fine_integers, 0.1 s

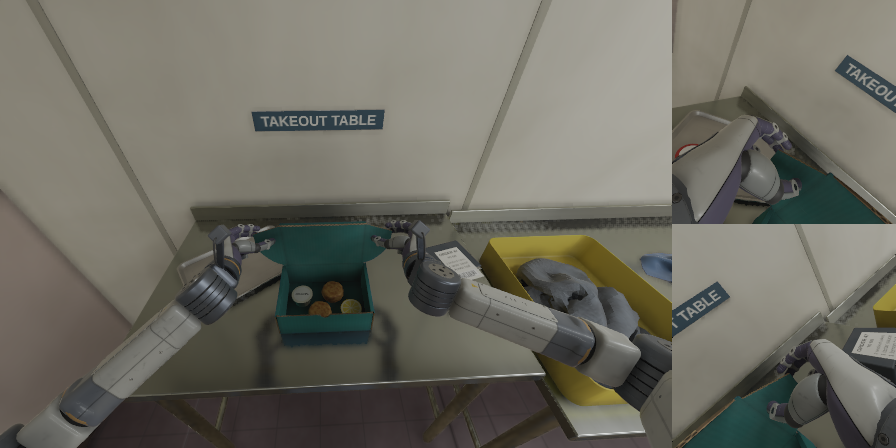R 608 -143 191, 71 60 -37, 64 -77 0, 40, tips 15 18 125, 24 73 125, 6 73 125, -10 40 66, -22 39 59. L 608 159 192, 71 -60 -37, -65 -76 0, 41, tips 15 -17 125, 24 -73 125, 6 -72 126, -10 -40 66, -21 -39 59. Camera 135 -4 615, 77 -3 -64, -4 -100 0
60795,-14300,19147,-21878,-7957,-14773,4019,1528,1780,12466,2390,7313,12514,644,7285,12509,-1006,4046,6554,-2167,3861,5946,60831,15894,19157,21843,-7995,14734,4082,1550,-1660,12483,2402,-7273,12538,645,-7212,12568,-997,-3991,6590,-2142,-3937,5948

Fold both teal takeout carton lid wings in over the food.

60823,-13698,19148,-21870,-7965,-14779,3193,1528,2280,12466,2390,6913,12514,644,6785,12509,-1012,4051,6514,-2141,3864,5950,60808,15300,19149,21904,-8075,14731,3166,1550,-2160,12483,2402,-6773,12538,645,-6612,12568,-999,-3995,6605,-2141,-3940,5970
